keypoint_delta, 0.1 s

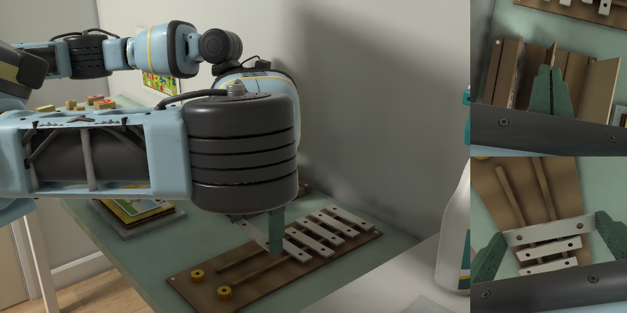R 12 436 710, 1 100 1, -53 0 85, 103. L 27 378 934, 31 87 -39, -82 3 -58, 1. Base. Camera 1278, -2 39 92, 100 5 0

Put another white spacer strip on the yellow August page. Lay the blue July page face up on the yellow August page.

R458483514481499494517501501 L500465500496500498504500502 B500500500
